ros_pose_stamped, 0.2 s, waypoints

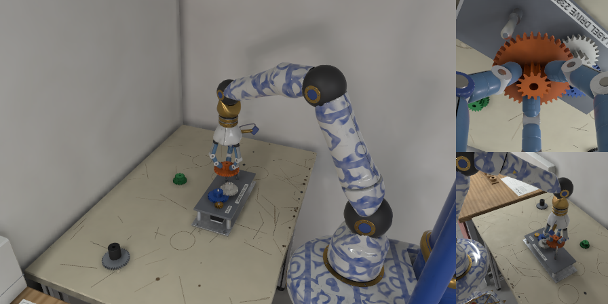R 459 -242 139, 0 -2 -100, 7 100 -2, 25, tips 0 -19 146, 19 11 146, -19 10 146. Base. Camera 293 730 785, 14 -84 -52, -98 -19 4
pose: {position: {x: 0.4590, y: -0.2425, z: 0.1386}, orientation: {x: -0.036, y: -0.999, z: 0.008, w: 0.001}}
gripper: {position: 0.0255}
thumb: {thumb_x: 0.0000, thumb_y: -0.0194, thumb_z: 0.1465}
index: {index_x: 0.0188, index_y: 0.0111, index_z: 0.1461}
middle: {middle_x: -0.0185, middle_y: 0.0100, middle_z: 0.1463}
base: {forward: 0.0000, left: 0.0000, turn_left: 0.000}

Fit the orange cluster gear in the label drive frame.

pose: {position: {x: 0.4589, y: -0.2423, z: 0.1332}, orientation: {x: -0.037, y: -0.999, z: 0.008, w: 0.001}}
gripper: {position: 0.0105}
thumb: {thumb_x: 0.0000, thumb_y: -0.0112, thumb_z: 0.1430}
index: {index_x: 0.0090, index_y: 0.0048, index_z: 0.1418}
middle: {middle_x: -0.0074, middle_y: 0.0044, middle_z: 0.1413}
